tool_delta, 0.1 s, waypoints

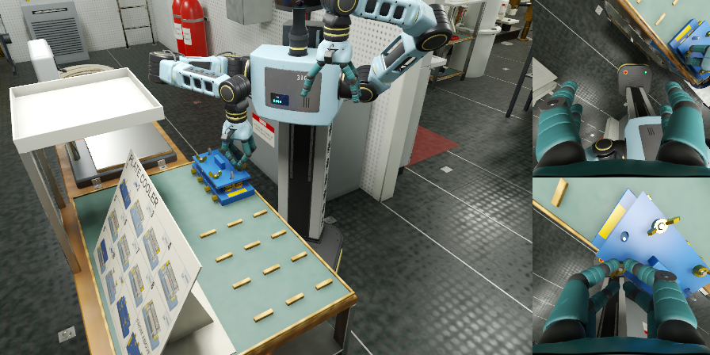R -90 596 972, 0 100 0, -94 0 33, 3, tips 19 -10 131, 19 10 131, -19 10 131, -19 -10 131. L 162 369 926, 0 100 0, -94 0 33, 112, tips 19 66 131, 19 -66 131, -19 -66 131, -19 66 131. Base. Camera 710, -1 56 83, 100 2 0

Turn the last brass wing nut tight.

R500500514500500463499t500500500i500500500m500500500r500500500 L500499500 B500500500
